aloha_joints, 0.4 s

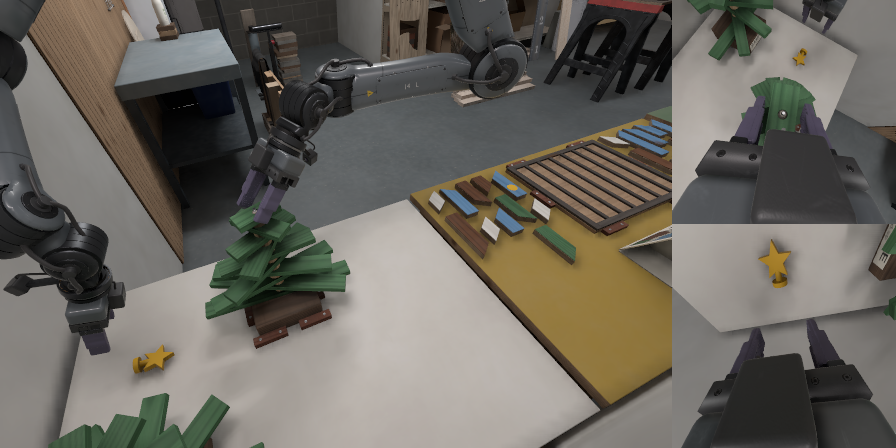R joints 54 21 -95 65 -58 -42 -2, 503 -200 175, 22 -26 -94, 76 65 0, 62. L joints -19 33 -63 129 41 -45 -5, 259 34 323, 60 -35 -72, -51 -86 0, 52. Torso joints 683. Base. Camera 610 333 696, -66 -26 -70, -31 95 -6
[-0.324, 0.571, -1.105, 2.248, 0.712, -0.790, -0.093, 0.55, 0.949, 0.375, -1.662, 1.140, -1.006, -0.735, -0.033, 0.66, 0.683, 0.000, 0.000, 0.000]

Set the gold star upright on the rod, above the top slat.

[-0.370, 0.607, -1.118, 2.300, 0.761, -0.767, -0.137, 0.55, 0.948, 0.375, -1.662, 1.141, -1.006, -0.735, -0.032, 0.66, 0.683, 0.000, 0.000, 0.000]
